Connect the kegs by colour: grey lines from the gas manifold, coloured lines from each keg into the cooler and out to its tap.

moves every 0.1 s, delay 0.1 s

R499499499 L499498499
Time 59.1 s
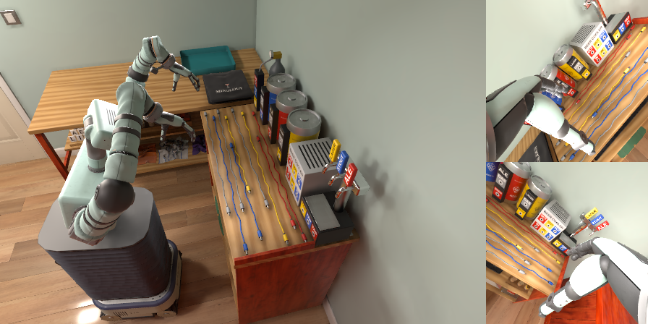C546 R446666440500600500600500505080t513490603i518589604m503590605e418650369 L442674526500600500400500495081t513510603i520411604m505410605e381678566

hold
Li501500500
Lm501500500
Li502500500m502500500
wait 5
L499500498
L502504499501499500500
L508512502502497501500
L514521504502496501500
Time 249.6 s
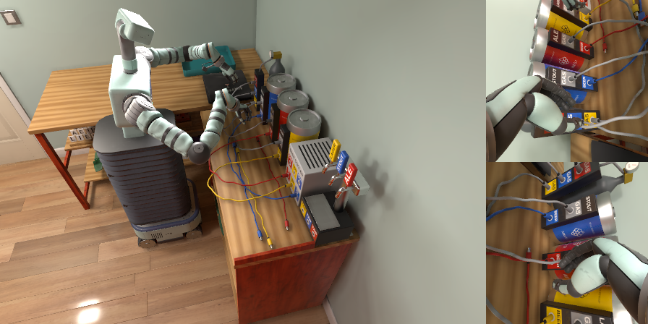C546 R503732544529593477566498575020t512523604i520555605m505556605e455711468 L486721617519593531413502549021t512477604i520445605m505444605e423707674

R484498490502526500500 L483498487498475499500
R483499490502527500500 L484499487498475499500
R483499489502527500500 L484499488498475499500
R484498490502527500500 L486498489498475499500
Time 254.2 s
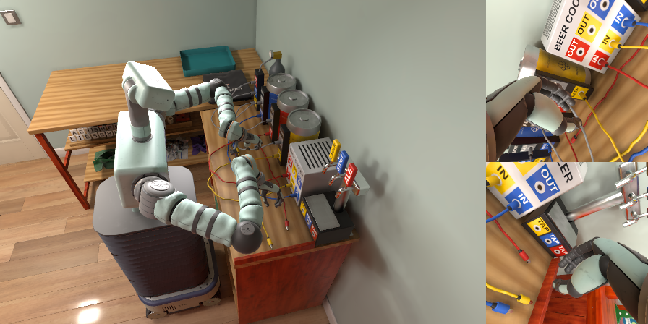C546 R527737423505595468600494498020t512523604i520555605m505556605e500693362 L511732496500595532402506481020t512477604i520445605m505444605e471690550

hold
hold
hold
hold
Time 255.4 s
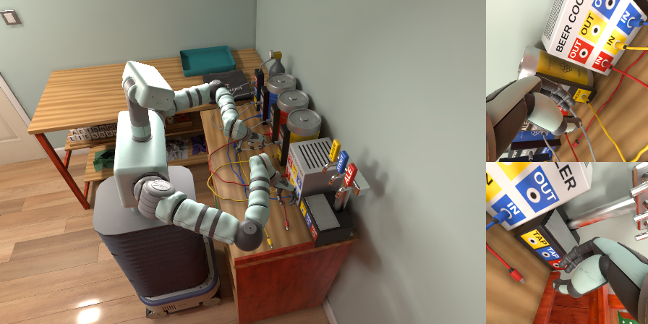C546 R544743427504595468600495497020t512523604i520555605m505556605e502703369 L517732498499595532402506481020t512477604i520445605m505444605e471692550

R499534500 L511499504
R498533500 L511499504
R499532500 L510498504
R499529500 L509499503
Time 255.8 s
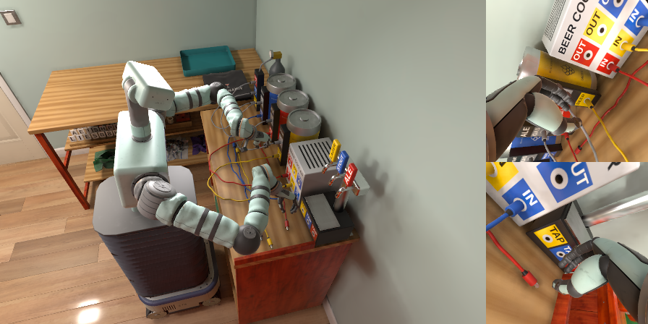C546 R545760427504595468600494497020t512523604i520555605m505556605e499712370 L524732500499595532402506480020t512477604i520445605m505444605e471694550

R498520500 L506499502
R498511500 L502499500
R499503500
hold
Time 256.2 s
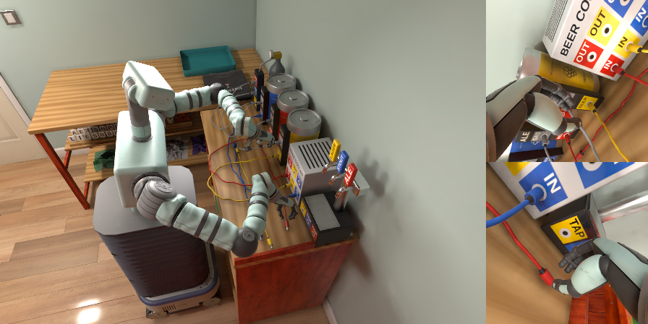C546 R545767427505595468600494498020t512523604i520555605m505556605e498715370 L526732500499595532402506481020t512477604i520445605m505444605e471695549

hold
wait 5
R500500499
R501503498500498499500
R502508498500497499500
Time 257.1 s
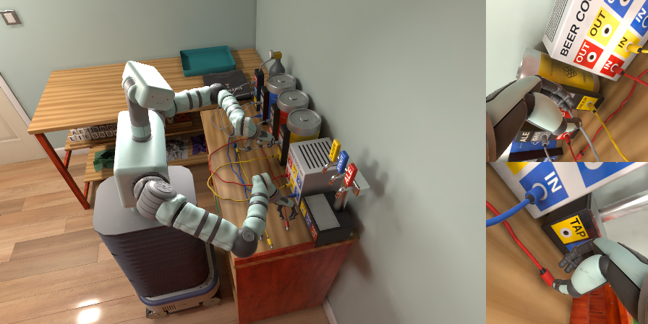C546 R545767427505595468600494498020t512523604i520555605m505556605e498715370 L526732500499595532402506481020t512477604i520445605m505444605e471695549

R501513498499497500500 L499498500
R500515499
R499514500
R499510500
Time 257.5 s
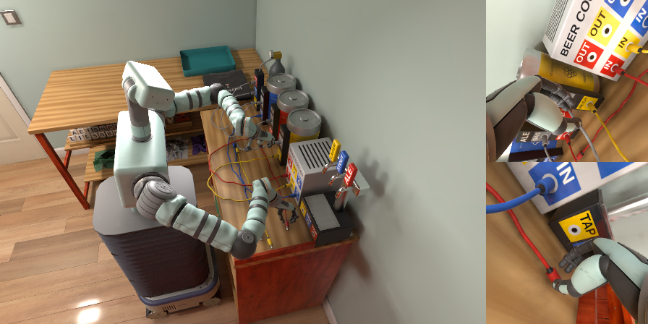C546 R546774426506594467600494501020t512523604i520555605m505556605e497718370 L526732500499595532402506481020t512477604i520445605m505444605e471695549

R499505500
hold
hold
Rt501499501
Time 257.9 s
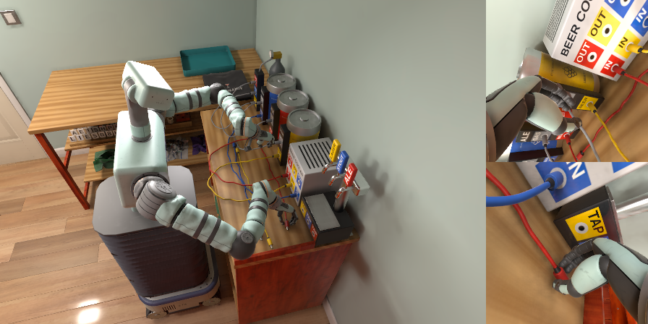C546 R546776426507594467600493501019t512523604i519555605m505556605e497719370 L526732500500595532402506481020t512477604i520445605m505444605e471695549

Rt501506499i500498500m500498500
Rt502515496i500494499m500493498
Rt503523492i499489497m500489496
R498501499t502519492i499488496m499490496
Ri499488496m499489496
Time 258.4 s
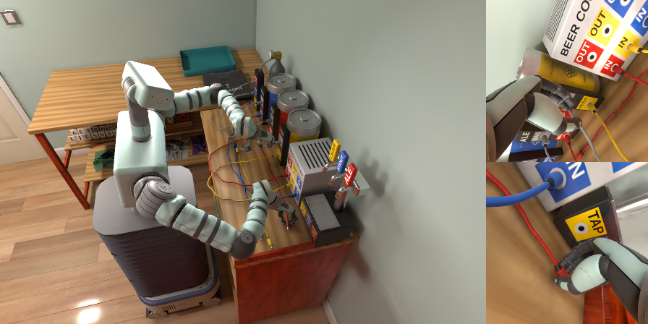C546 R546776426507594467600493501010t513531603i519554605m505553604e497719370 L526732500499595532402506481020t512477604i520445605m505444605e471695549

Ri499487496
hold
Rm500490496
R498497500 L503498501e500506498
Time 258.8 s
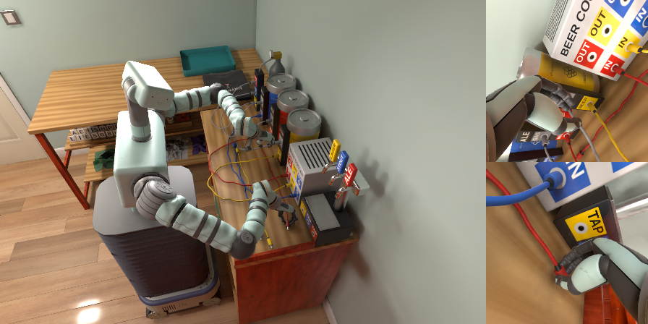C546 R546776426507594467600493501010t513530603i520553605m505553604e497719370 L526732500500595532402506481020t512477604i520445605m505444605e471695549

R498490500 L508498503
R499477500t501515495i498491497m499492497 L513499504
R499467499t501511496i498493498m499495498 L515500503
R499463495500499500500t501512496 L512504503
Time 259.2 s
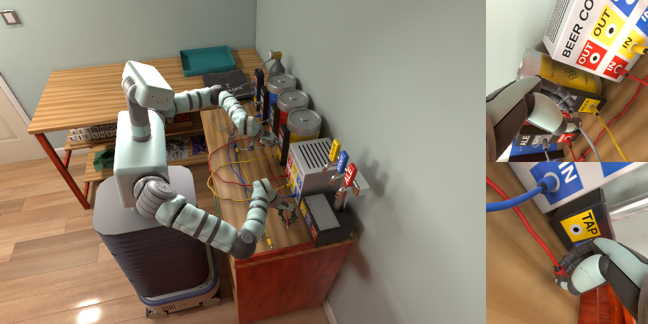C546 R546769426506594467600494501010t513530603i520552605m505552604e498715369 L531732501499595532402506480020t512477604i520445605m505444605e472697548

R498462489500498500500t502513495e503478485 L508509502
R499464472500497501500t502516494i499491497m500493497 L503517501
R500469454500495502500t502518493i499489496m500492497 L500524500
R499479444500494502500 L499527499
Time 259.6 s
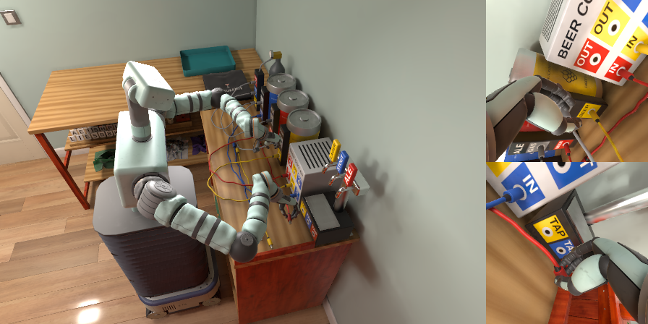C546 R546754417507594468600494506010t513530603i520553605m505552604e495704355 L534739502499595532402506480020t512477604i520445605m505444605e471702547

R498490439500494502500t502520492i498488496m500490496 L498528499
R499496438500495502500 L498528500
R500498439499495502500 L499527500
R500498442499494502500 L499526501
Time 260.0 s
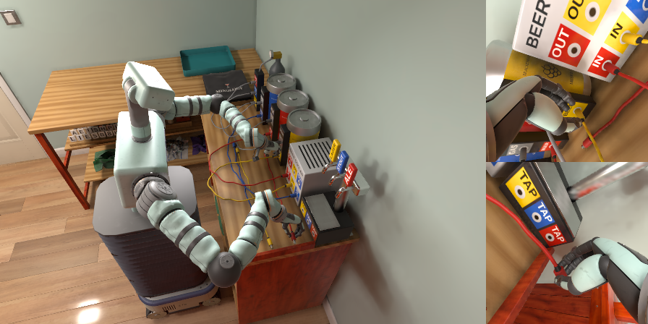C546 R546750390507595469599497515009t513530603i520552605m505551604e479694335 L534752502499595533402506480020t512477604i520445605m505444605e470710546

R499498448500494502500 L498523501
R499498464500496501500 L498516501
R499498481500498501500 L499509501
R499498493t502517493i498489496m499492497
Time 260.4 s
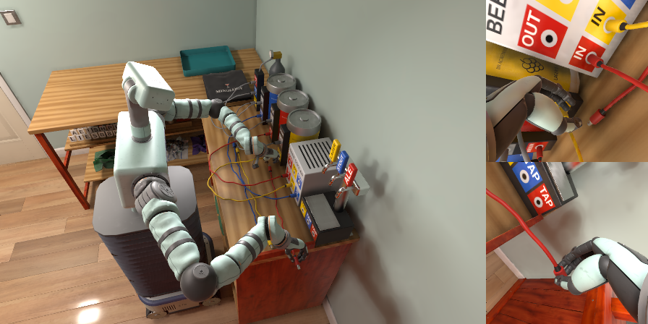C546 R545750371508595469598499522009t513530603i520552605m505551604e469686328 L534761502499595533402506480020t512477604i520445605m505444605e469714545

Rt501513495i499491497m500494498 L499499501
hold
R499498501
hold
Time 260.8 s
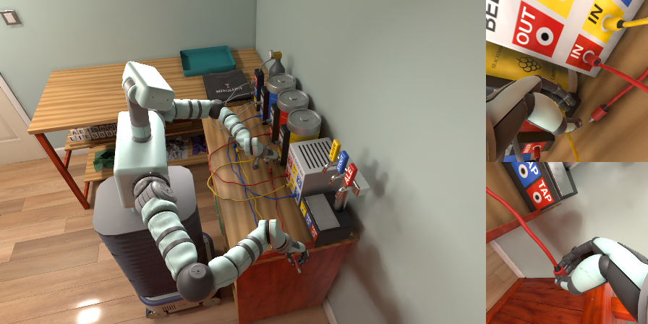C546 R545750370507595469597500522010t513529603i520552605m506552605e468685328 L534762502499595532402506481020t512477604i520445605m505444605e469714545

hold
R499499501500499500500
hold
L499499501
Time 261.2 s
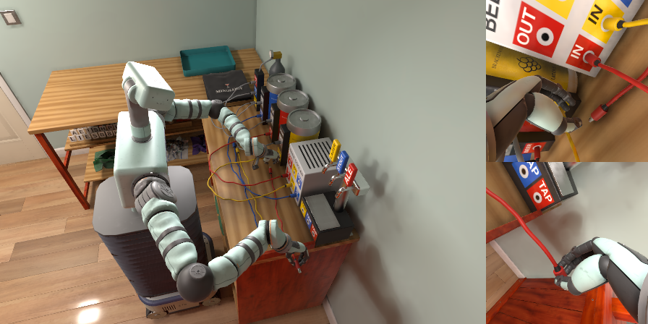C546 R545751370507595469597500523010t513529603i521552605m506552605e468686328 L534762502499595532402506481020t512477604i520445605m505444605e469714545

R498498501
hold
L499498501
hold
L499501499500504500500
L499506497500509500500
L499514496500511500500
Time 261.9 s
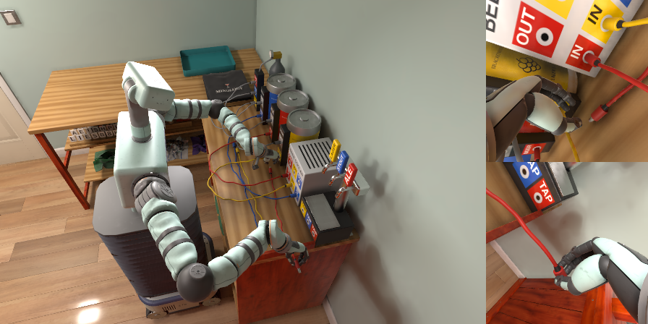C546 R545751370507595469597500523010t513529603i521552605m506552605e468685328 L534762501501595533401506485020t512477604i520445605m505444605e468714546

Rt502514496i498491497 L500521496500510500500
L499524498499506500500e497508498
L499524500e498508496
L499517500
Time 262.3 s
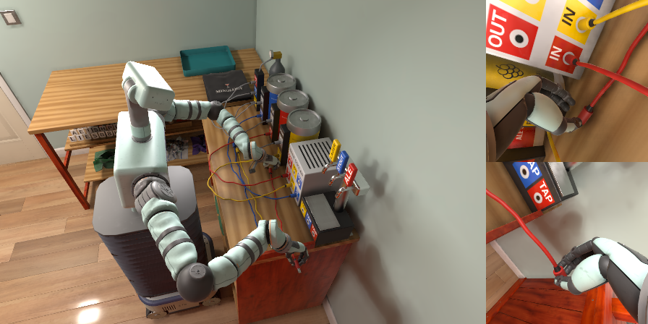C546 R545750370507595469597500523010t513529604i520552605m506552605e468685328 L535774500504595532400506496020t512477604i520445605m505444605e467718545

L498508500
L499502501
Lt501500500
Li500500501
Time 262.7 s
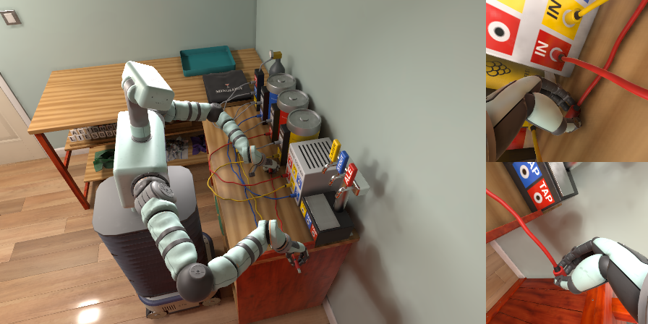C546 R545750370507595469597500523010t513529604i520552605m506552605e468685328 L535776500505595532400506497020t512477604i520445605m505444605e466719545

hold
Lt501498500i500501500m500503500
Lt501495500i500504500m500505500
L498501502m500505500
Lt501495500i500504500m500505500
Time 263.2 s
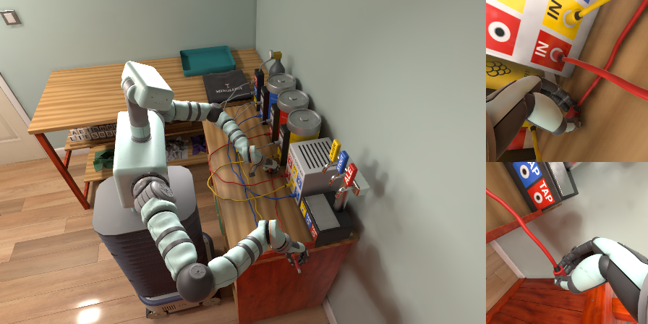C546 R545751370507595469597500523010t513529604i520552605m506552605e468686328 L535775500505595532400506497015t513474605i520446606m505448605e466719545

Lt500501500i500506500m500501500
Lt500501500
Li500507499m500499499
Li500509499
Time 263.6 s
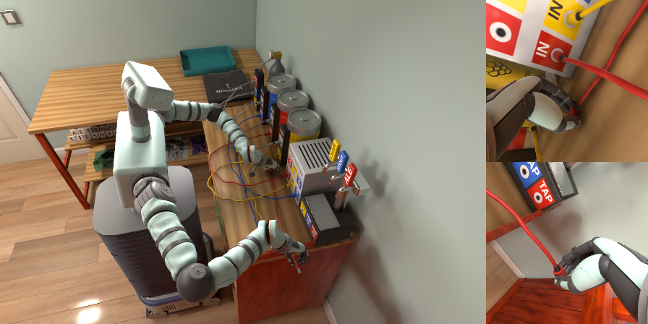C546 R545751370507595469597500523010t513529604i520552605m506552605e468686328 L535775500505595532400507497015t513475605i520447607m505448606e466719545

Rt503515494 Li500509499
Li500510499
Lt501490497i499508497m500503499
Lt502481494i497512495m499508497
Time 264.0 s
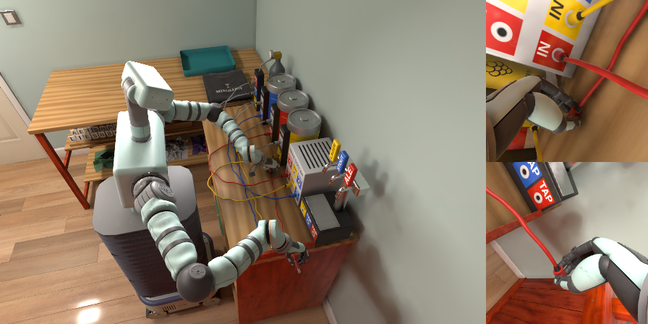C546 R545751370507595469597500523010t514529604i520552605m506551605e468686328 L535775500505595532400507496013t512475605i521451607m505448605e466719545

Lt503474490i496515493m499511496
Lt503477491i496516493
Li497517493
hold
